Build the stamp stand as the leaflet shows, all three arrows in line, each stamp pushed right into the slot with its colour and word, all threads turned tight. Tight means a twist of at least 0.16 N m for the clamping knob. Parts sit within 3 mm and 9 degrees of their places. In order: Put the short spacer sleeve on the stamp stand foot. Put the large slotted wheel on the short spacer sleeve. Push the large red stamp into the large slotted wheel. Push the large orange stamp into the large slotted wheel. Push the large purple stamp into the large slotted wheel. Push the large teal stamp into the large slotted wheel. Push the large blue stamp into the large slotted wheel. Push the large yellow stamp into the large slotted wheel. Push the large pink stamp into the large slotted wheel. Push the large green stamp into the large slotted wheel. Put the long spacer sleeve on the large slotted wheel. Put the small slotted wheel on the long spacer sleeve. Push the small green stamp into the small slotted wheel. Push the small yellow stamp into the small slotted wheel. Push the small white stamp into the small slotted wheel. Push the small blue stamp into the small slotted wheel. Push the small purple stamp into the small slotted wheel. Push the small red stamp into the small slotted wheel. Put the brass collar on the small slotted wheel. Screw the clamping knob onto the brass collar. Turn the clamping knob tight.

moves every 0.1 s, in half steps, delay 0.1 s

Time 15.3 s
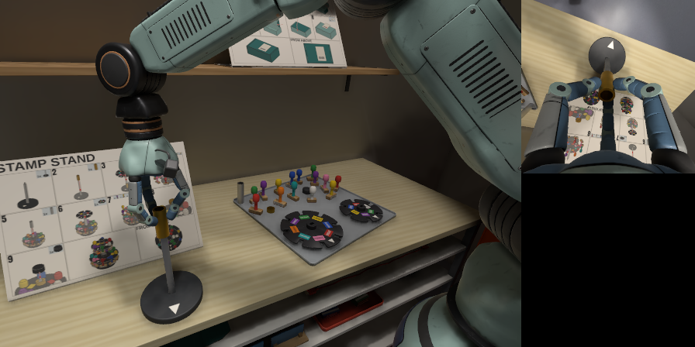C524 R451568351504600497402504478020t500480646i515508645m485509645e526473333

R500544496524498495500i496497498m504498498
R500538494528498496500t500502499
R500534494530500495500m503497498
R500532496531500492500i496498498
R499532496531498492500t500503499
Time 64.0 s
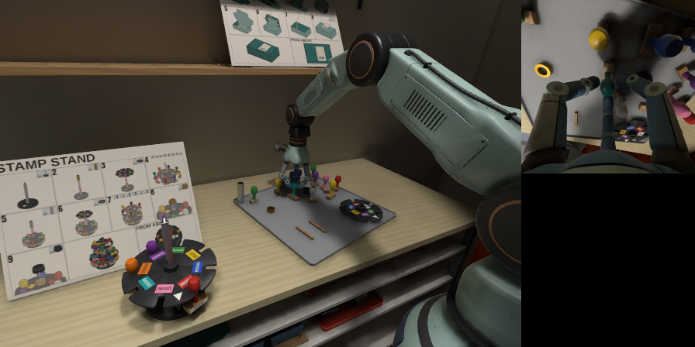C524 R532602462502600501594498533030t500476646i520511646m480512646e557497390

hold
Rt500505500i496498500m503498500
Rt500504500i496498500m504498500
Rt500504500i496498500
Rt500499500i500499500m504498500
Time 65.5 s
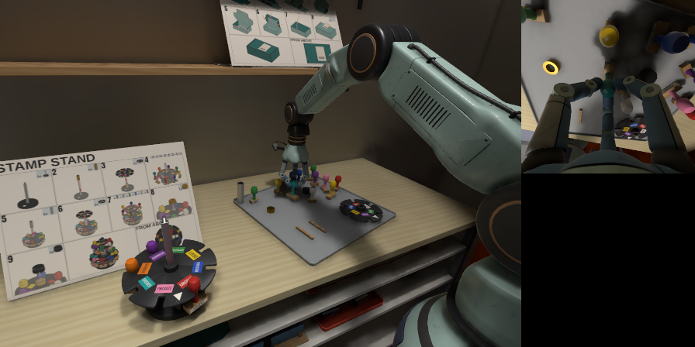C524 R529598456502600501594498533019t500483646i515509646m484509646e555492386

R462468433500486500500
R457466424499474498500
R451462416497462499500t500508496i490494495m510494495
R447460405497450499500
R445460399497442499500t500509496i489493494m511493494
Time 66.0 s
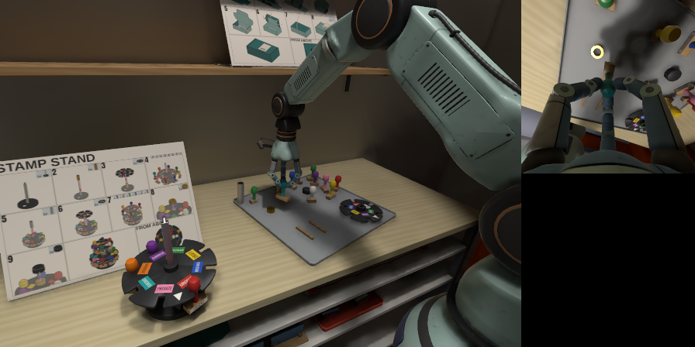C524 R516589435502600502581497559019t500483646i515509646m484509646e551477372

R445462399498436501500t500510495i487492493m513493493
R445462399497432499500t500511495m514492493
R445464399497428499500i486492493
R447466398497424499500
R449468399497424499500
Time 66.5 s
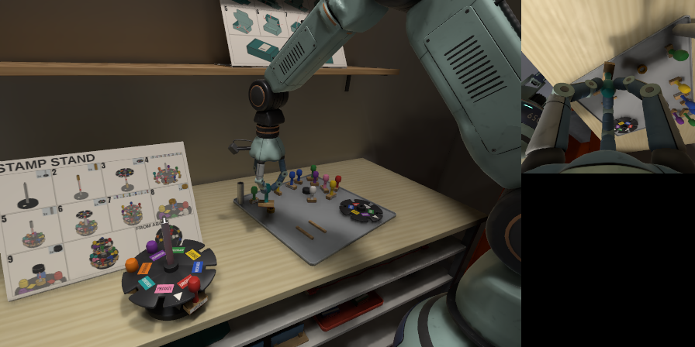C524 R501579407502600502528497596018t500483646i515509646m484509646e549466354

R450470401496422500500
R451472405496424500500
R451474403497422499500
R453478404497424499500
R451478403497422499500
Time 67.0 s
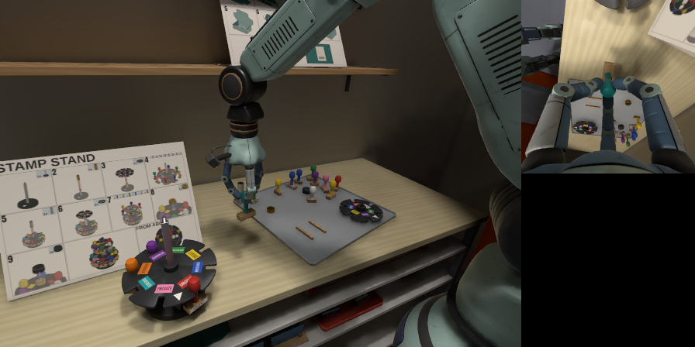C524 R487571380502600502455499589018t500483646i515509646m484509646e548460341

R451482403497424499500
R446486403497424499500
R443488400496422500500
R435494403496422500500
R430500405498424501500
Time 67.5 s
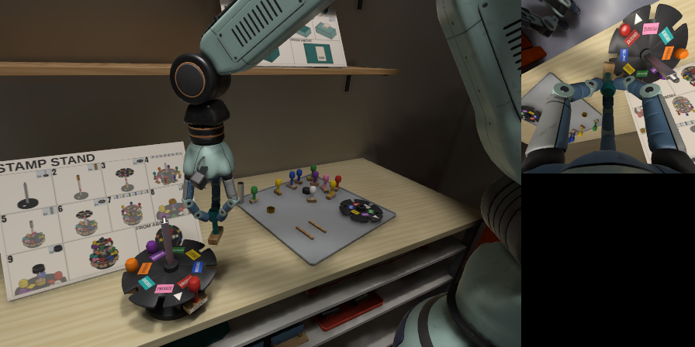C524 R472567352503600502406502535018t500483646i515509646m484509646e543461331

R422510412498430501500
R415518421497434499500
R406528433497438499500
R402538443498442501500
R406550461498450501500
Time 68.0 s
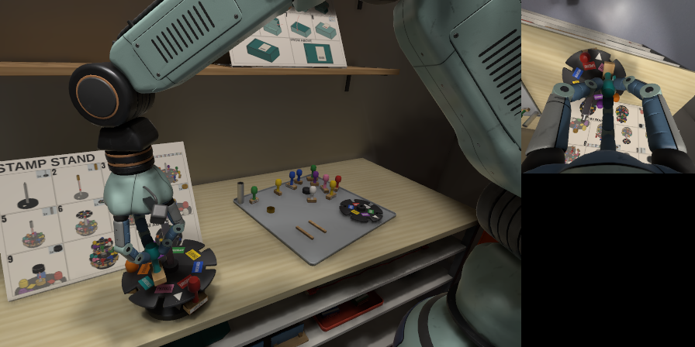C524 R448573332503600503404503474018t500483646i515509646m484509646e524473324

R417558478498460501500
R440556493499474503500
R465550505499488503500
R485550516
R496554523
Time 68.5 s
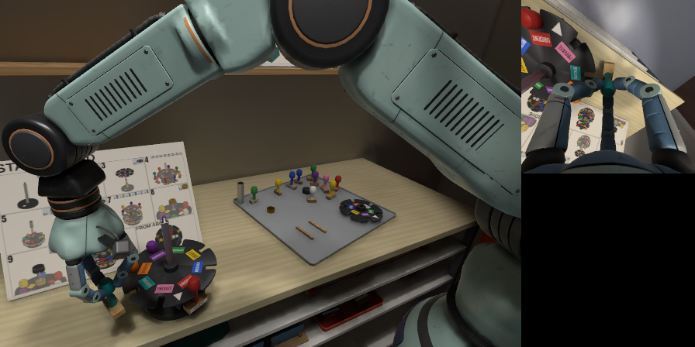C524 R434588330502600502412503453018t500483646i515509646m484509646e511489323

R504544522
R508528516
R506512511
R503504503
hold
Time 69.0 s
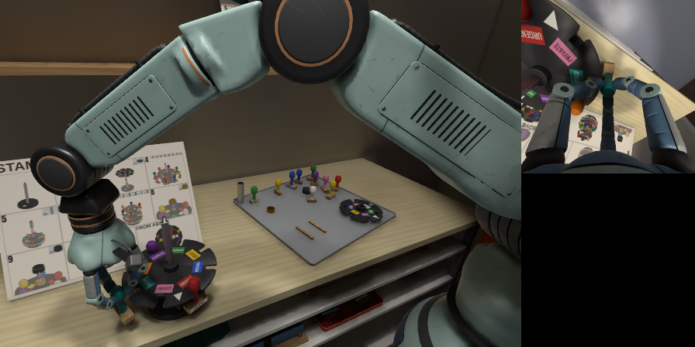C524 R435595333502600502411503454018t500483646i515509646m484509646e510491325

hold
hold
R504500505500500504500
R510500509498500507500
R516500515
R519502521499500503500
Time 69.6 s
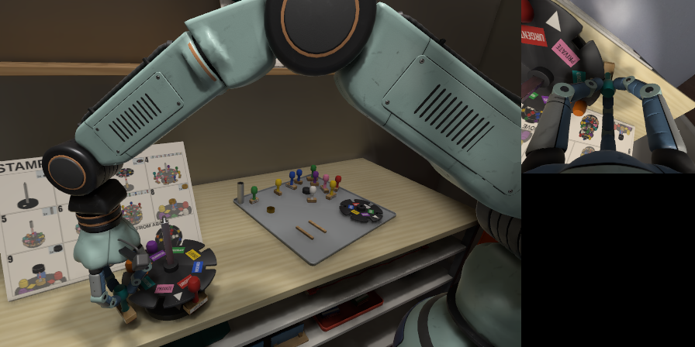C524 R437595335499600501411499454018t500483646i515509646m484509646e512488327

R518504519
R514504514t500508497i490494495m510494495
R507502508t500503499i496498498m504498498
Rt500499500i501501500m499501500
Rt500497500i503502500m497502500
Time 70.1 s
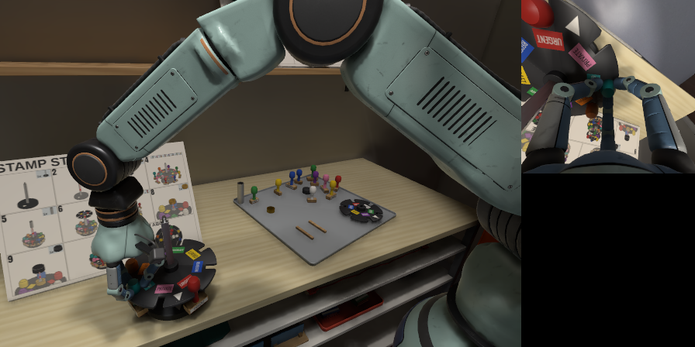C524 R440596338498600501411499454022t500482646i516510646m483510646e513486329

Rt500495500i504502500m496502500
Rt500493500i507503500m494503500
Ri505503500m496502500
Ri503502500
hold
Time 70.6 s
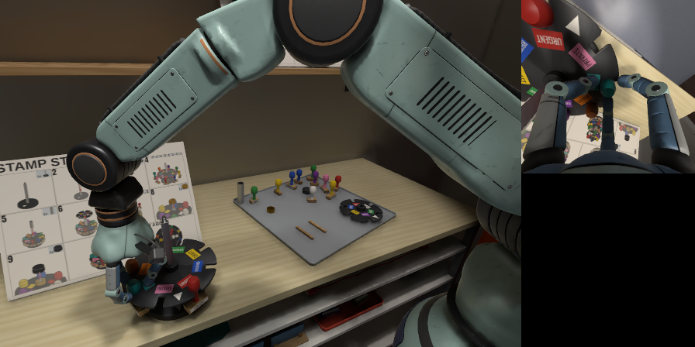C524 R440596338498600501411499454035t500474646i522513646m478513646e513486329

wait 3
R500484500
R502466499
R510446498
R519430499
R537416501500502500500
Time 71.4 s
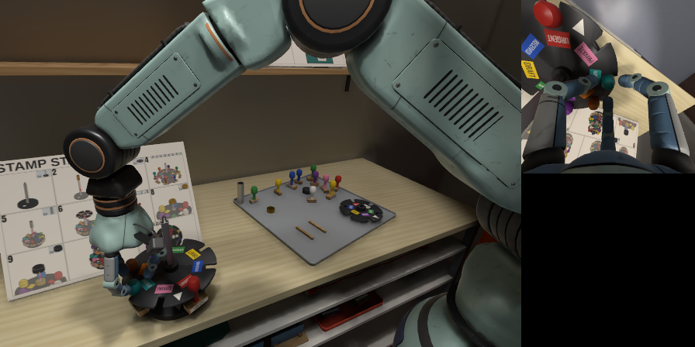C524 R441587338498600501411499454036t500474646i522513646m478513646e518480328

R555414503499506498500
R578424509499510498500
R596442515500514500500
R602476526502516499500
R600514537501516497500
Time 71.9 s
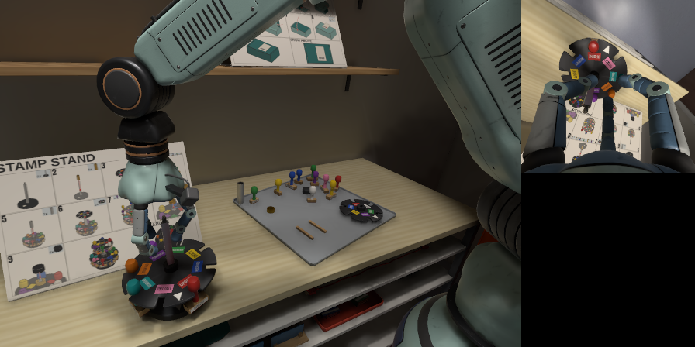C524 R461567341497600501408498461036t500474646i522513646m478513646e539462328

R581550555499518498500
R558572568499518498500
R546578581501520497500
R540570590502522499500
R538558595503522501500
